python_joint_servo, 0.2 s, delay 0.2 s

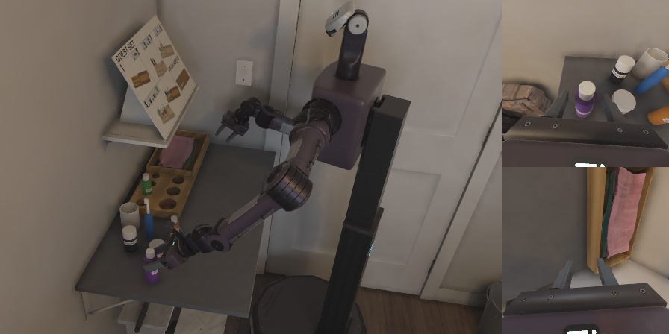R joints 2 1 -15 107 17 -75 67, 558 -147 118, 55 4 -83, 78 34 53, 45. L joints 71 102 -126 103 17 -14 -89, 410 565 92, 76 20 -61, 26 -97 0, 63. Torso joints 836. Base. Camera -232 1370 1160, 32 -75 -57, -90 -44 7
right.servo_j([0.043, 0.020, -0.254, 1.859, 0.289, -1.308, 1.168])
right.gripper.move(0.045)
left.servo_j([1.242, 1.774, -2.205, 1.803, 0.305, -0.236, -1.546])
left.gripper.move(0.063)
torso.move(0.836)
base.move(0.000, 0.000, 0.000)

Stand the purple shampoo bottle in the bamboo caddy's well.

right.servo_j([0.042, 0.020, -0.254, 1.860, 0.290, -1.308, 1.168])
left.servo_j([1.241, 1.731, -2.214, 1.763, 0.314, -0.240, -1.521])
